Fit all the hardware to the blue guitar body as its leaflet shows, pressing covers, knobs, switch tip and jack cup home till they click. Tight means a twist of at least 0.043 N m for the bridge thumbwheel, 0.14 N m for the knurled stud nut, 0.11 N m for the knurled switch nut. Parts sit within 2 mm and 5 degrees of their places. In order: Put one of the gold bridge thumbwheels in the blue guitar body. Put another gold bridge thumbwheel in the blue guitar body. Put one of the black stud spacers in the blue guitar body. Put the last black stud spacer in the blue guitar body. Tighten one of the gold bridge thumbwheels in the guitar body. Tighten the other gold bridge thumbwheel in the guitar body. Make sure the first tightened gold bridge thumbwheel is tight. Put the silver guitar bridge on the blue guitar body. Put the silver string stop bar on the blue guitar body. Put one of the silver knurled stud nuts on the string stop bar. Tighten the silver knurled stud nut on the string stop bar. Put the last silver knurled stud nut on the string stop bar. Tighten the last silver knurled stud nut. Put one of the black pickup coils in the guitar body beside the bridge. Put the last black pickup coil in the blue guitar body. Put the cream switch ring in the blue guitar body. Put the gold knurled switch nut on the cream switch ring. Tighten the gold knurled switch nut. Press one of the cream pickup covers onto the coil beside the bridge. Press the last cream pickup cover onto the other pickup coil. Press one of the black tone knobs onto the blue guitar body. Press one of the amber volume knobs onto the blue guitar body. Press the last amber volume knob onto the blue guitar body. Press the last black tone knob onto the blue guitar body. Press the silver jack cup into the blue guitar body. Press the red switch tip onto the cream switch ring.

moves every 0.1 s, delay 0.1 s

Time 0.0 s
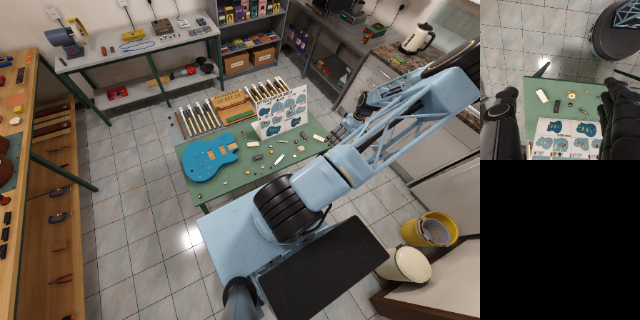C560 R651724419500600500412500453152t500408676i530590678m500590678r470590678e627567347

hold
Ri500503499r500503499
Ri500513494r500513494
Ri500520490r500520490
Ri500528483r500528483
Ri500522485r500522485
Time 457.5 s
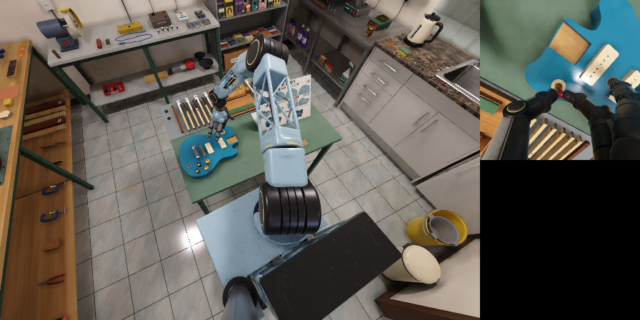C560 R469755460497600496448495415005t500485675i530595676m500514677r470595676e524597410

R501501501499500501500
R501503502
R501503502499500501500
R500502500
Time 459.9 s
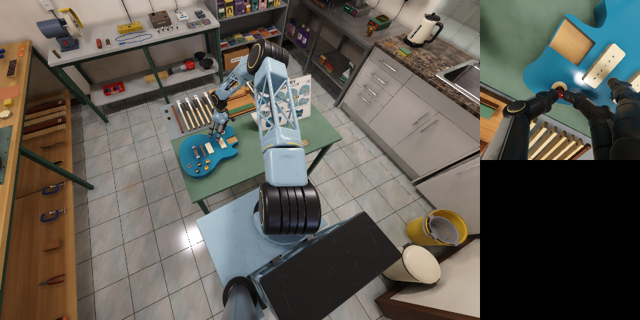C560 R470758461496600495448493415004t500486675i530595676m500514677r470594676e525601411

hold
R500500499
hold
hold
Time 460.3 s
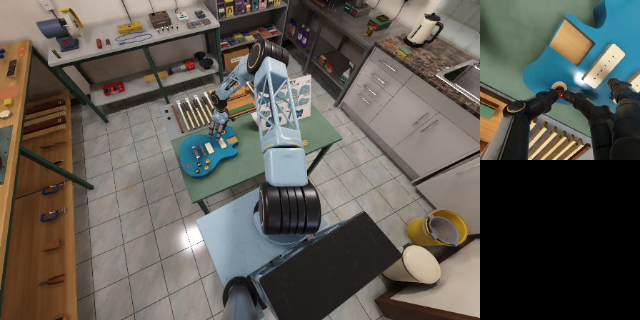C560 R470758461496600494448493415004t500486675i530595676m500514677r470594676e525601411

Rt500514494m500476488
Rt500505498m500491497
Rt500499500m500500501
Rm500501500
hold
Rt500500499m500501499
R500500500t500497500i500504498m500503500r500504498
Rt500496500m500504500
Rt500496500m500503500
Ri500509496m500501500r500509496
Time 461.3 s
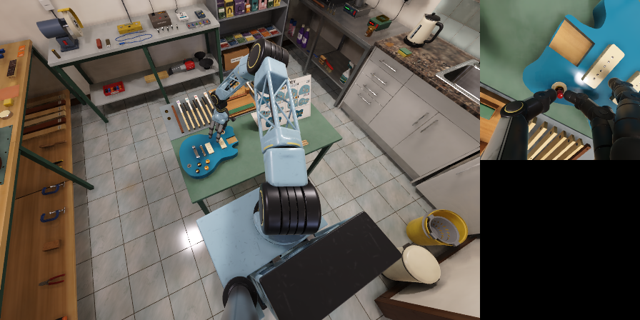C560 R470758461496600494448493415014t500481675i530598675m500518677r470597674e525601411

Rt500498500i500514492r500514493
Ri500516490m500501501r500520488
Rt500499501i500516489r500517488
Ri500514490r500512490
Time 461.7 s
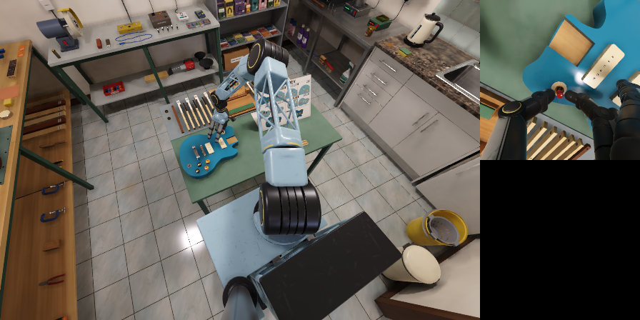C560 R470758461496600494448493415017t500479675i530612666m500520678r470614665e525601411

Rr500507494
R500499500i500505496
R500493500r500503498
R500485499t500498500m500501500
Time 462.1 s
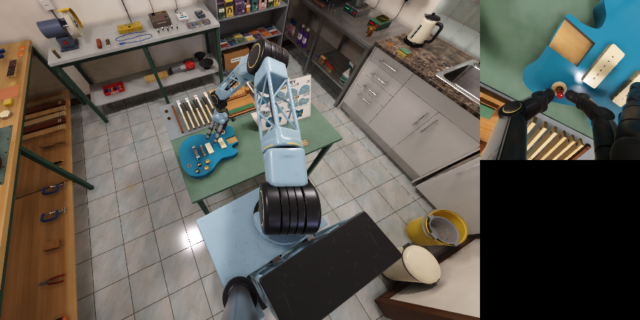C560 R470758461496600494448493415019t500478676i530624658m500520678r470624658e525600410

R501470498500501500500t500495500m500505500
R502458494500502500500t500491500m500508500e510465493
R506452483501506499500t500489500m500511500e514453488
R511452469501511499500t500488500m500511500
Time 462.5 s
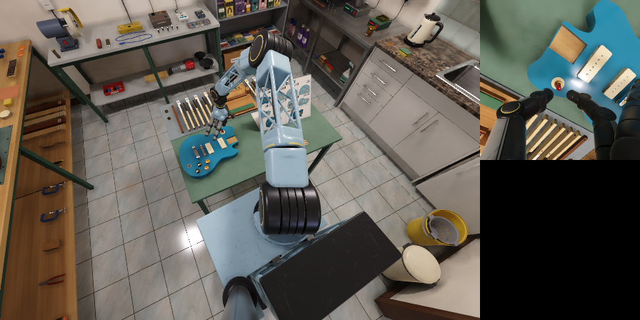C560 R470745459496600495446494416029t500473676i530624657m500525678r470625657e529587407

R515459456501515499500m500508500
R518467448501518498500
R519478445501519497500
R517486448500518497500
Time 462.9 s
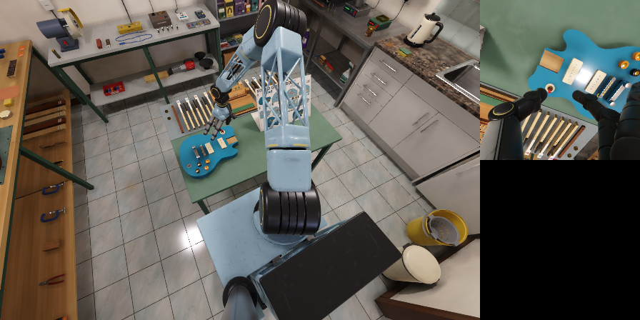C560 R477729441497600499429497430048t500463676i530624657m500535678r470625657e526562397

R514493458500515498500
R510498472500510499500
R506500486499505499500
hold
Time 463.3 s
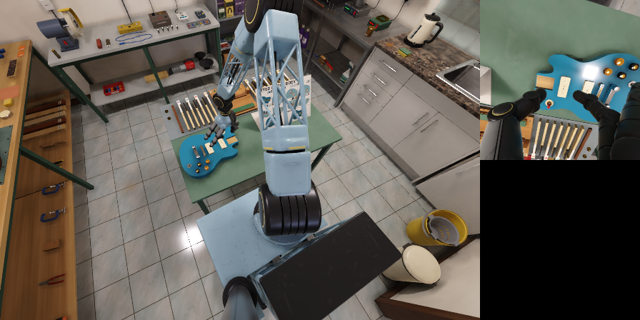C560 R482727426499600501417500444049t500462676i530624657m500535678r470625657e520553392

R500500499
R500500500500500500500
hold
hold
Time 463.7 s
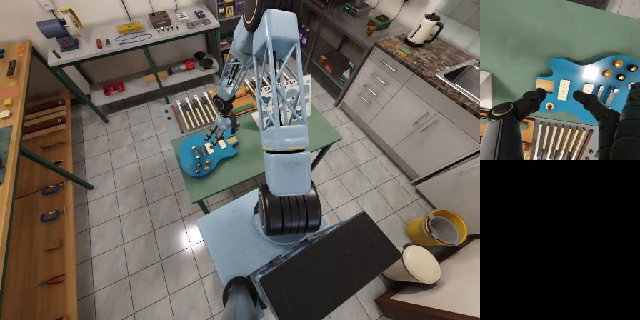C560 R483727425500600500416500445049t500462676i530624657m500535678r470625657e520553392

hold
hold
hold
hold
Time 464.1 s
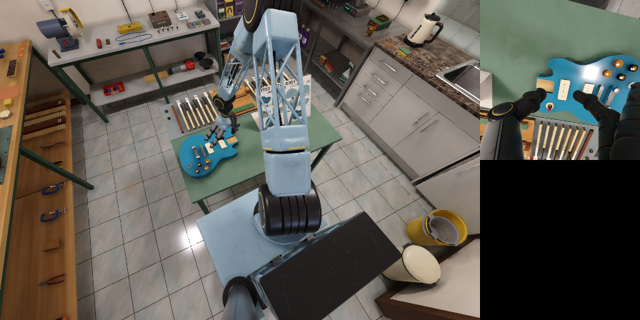C560 R483727425500600500416500445049t500462676i530624657m500535678r470625657e520553392

hold
hold
hold
hold
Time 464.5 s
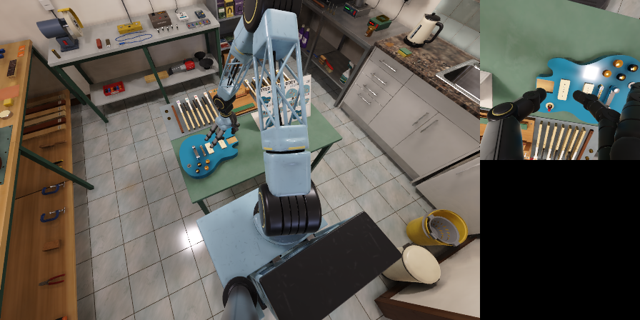C560 R482727425500600500416500445049t500462676i530624657m500535678r470625657e520553392

done
